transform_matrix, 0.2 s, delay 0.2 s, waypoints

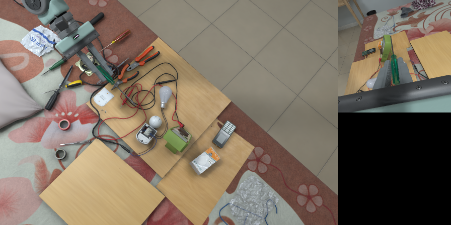R 465 -54 316, -13 82 -55, 99 13 -5, 17. Base. Camera 601 297 1013, -29 -19 -94, -77 62 11
matrix: -0.034 0.991 -0.133 0.465 0.553 0.129 0.823 -0.054 0.833 -0.046 -0.552 0.316; gripper: 0.017
base: 0.000 0.000 0.000

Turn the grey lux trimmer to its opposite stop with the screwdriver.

matrix: 0.272 0.962 -0.005 0.440 0.667 -0.185 0.721 -0.056 0.693 -0.200 -0.693 0.279; gripper: 0.001
